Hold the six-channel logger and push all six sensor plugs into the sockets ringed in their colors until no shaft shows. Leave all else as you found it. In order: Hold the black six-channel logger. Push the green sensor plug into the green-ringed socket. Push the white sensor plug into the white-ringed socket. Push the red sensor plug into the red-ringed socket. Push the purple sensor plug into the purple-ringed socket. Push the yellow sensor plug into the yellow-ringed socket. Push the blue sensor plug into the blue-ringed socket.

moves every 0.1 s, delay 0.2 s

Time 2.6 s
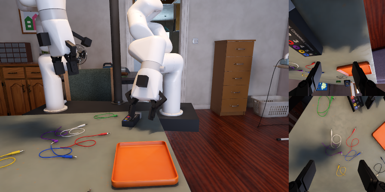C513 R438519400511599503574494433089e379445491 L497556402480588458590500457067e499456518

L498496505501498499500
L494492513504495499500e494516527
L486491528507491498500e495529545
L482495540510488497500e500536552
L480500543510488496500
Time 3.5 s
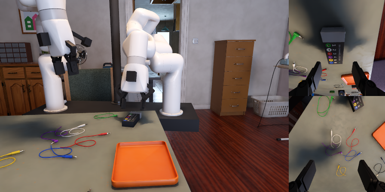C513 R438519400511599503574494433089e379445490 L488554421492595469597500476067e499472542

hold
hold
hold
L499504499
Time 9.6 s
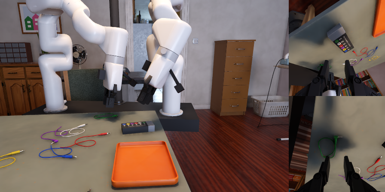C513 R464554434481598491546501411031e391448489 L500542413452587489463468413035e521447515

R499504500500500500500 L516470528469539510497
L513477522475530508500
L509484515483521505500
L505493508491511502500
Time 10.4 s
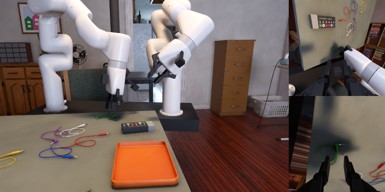C513 R465558435481598490546500411031e393450487 L508527428431571486432429482024e525457537

R500501499500500500493
R500505499
R500511499500500500486
R499517500
R499517500500499500500
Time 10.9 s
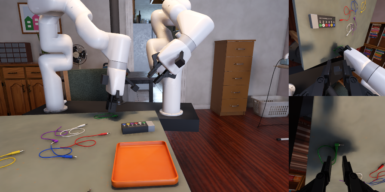C513 R465559435482598490546500411022e393450487 L508527428431571487431429482024e525457536

R500513500
R500507500
hold
R500502500500500500484
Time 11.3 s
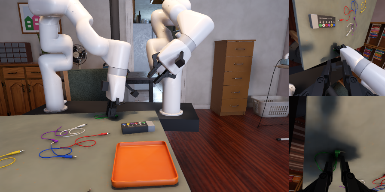C513 R464565435481598490546500411016e395451485 L508527428431571487431429482024e525457536

hold
hold
hold
hold
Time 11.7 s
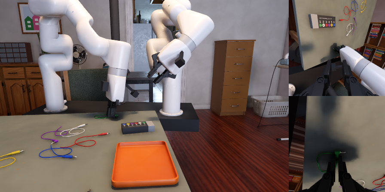C513 R465565435481598491547500412005e395451484 L508527428431571487431429482024e525457536

hold
R500496500 L504496501
R500490500500502499500 L507493502
R504478500501510494500 L505495500
R508468499503519489500 L499502500
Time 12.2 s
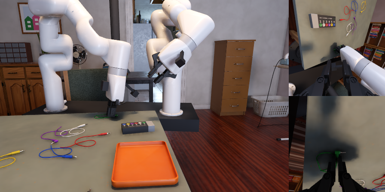C513 R464564435481598491546500411005e395451485 L509526428431571487432429482024e525457536

R513464498507530484500 L495505499
R517468500510537481500 L495505499
R521472499514541480500 L497503499
R526475499517542481500
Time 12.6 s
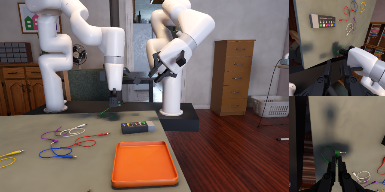C513 R467553435493600498524499403005e390448489 L509526428431571487432429482024e525457536

R529479498520541483500
R532481498522540485500
R534482498526539486500
R534482497528537487500
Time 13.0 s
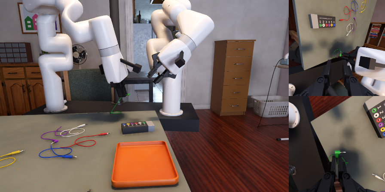C513 R479542435525595518464526410005e387447489 L508527428431571487431429482024e525457536

R532483498530534489500
R530481498530531491500
R523484499525523494500
R515489499518515496500
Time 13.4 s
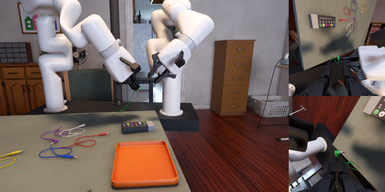C513 R492535434551579532435561455005e388449484 L508527428431571487431429482024e525457536

R507494499509507497500
hold
hold
hold
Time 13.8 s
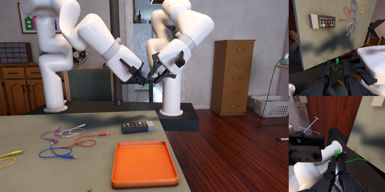C513 R497531434561569538432571481005e389451481 L508527428431571487431429482024e525457536

R500500500
L498502499500500500496
L496504498
L493508498500500501491
L490511497
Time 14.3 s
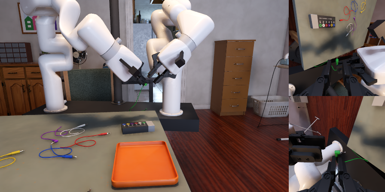C513 R497531434562569538432571481005e389451481 L508527428431571487432429482024e525457536

L489511497
L491508497
L495505499
hold
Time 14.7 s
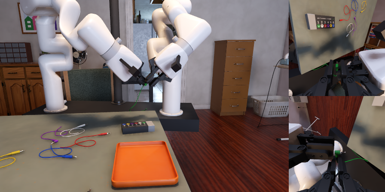C513 R497531434561569538432571481005e389451481 L505530426430570487432429482015e527455534

hold
hold
L500500500500500500485
hold
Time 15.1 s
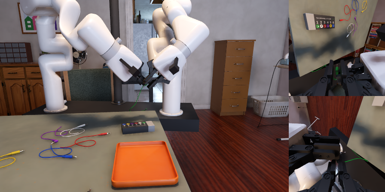C513 R497531434561569538432571481005e389451481 L503532426430570487432429482015e527455534

hold
hold
hold
hold
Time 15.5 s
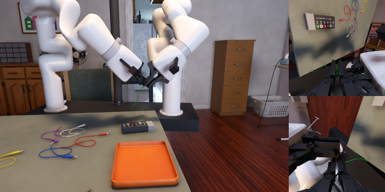C513 R497531434561569538432571481005e389451481 L503532426430570487432429482006e527455534

hold
hold
hold
hold
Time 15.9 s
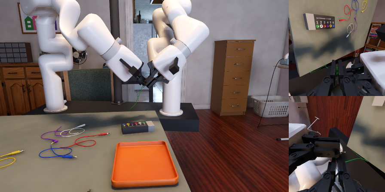C513 R497531434561569538432571481005e389451481 L503532426430570487432429482006e527455534

hold
hold
hold
hold
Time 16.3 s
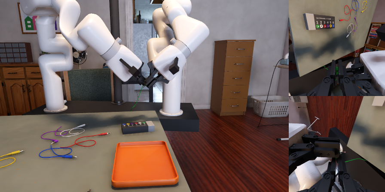C513 R497531434561569538432571481005e389451481 L503532426430570487432429482006e527455534

hold
hold
hold
hold
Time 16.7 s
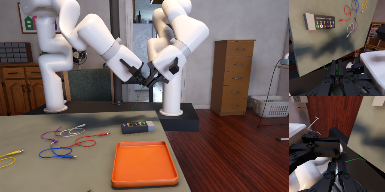C513 R497531434561569538432571481005e389451481 L503532426430570487432429482006e527455534

hold
hold
hold
hold
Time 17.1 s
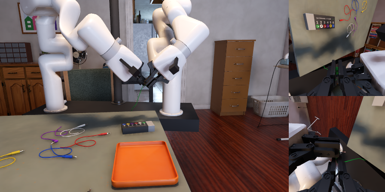C513 R497531434561569538432571481005e389451481 L503532426430570487432429482006e527455534

hold
hold
hold
hold
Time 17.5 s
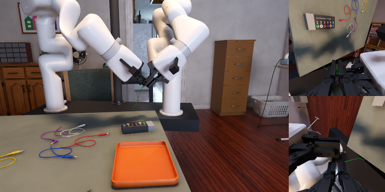C513 R497531434561569538432571481005e389451481 L503532426430570487432429482006e527455534

hold
hold
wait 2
R500500500500500500510
R500500500500500500507
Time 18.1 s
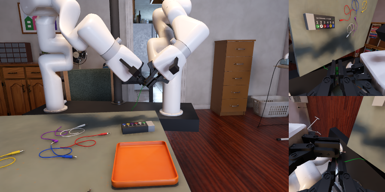C513 R497531434561569538432571481005e389451481 L503532426430570487432429482006e527455534

hold
hold
R499499500
R498498501
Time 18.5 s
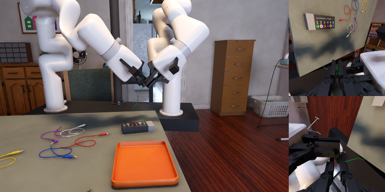C513 R497531434561569538432571481013e389451481 L503532426430570487432429482006e527455534

R496496501
R493494501
R489493500499499499503
R485493497496497498500
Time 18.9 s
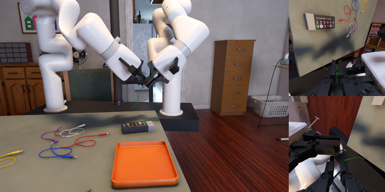C513 R496530434561569538432571481013e389450481 L503532426430570487432429482006e527455534

R483501489488491493514 L499500497500500498500
R483515475477482487500 L497502493501500493500
R483530465468475483515 L495505486503501485500
R484535460465472482500 L495511478506502475500
